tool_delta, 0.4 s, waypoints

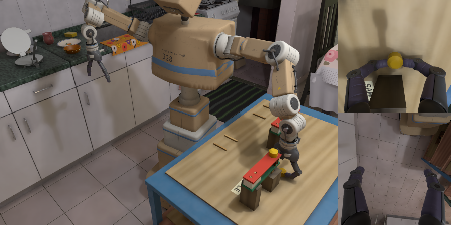R -401 613 1311, 0 100 0, 81 0 -59, 126, tips 0 -74 146, 0 74 147. L 383 816 775, 0 100 0, 70 0 -72, 24, tips 0 21 129, 0 -19 131. Base. Camera 1630, -3 55 84, 100 6 0

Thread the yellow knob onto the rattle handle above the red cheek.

R500500500500500500500 L525492440500500479486t500492497i500514493 B500500500
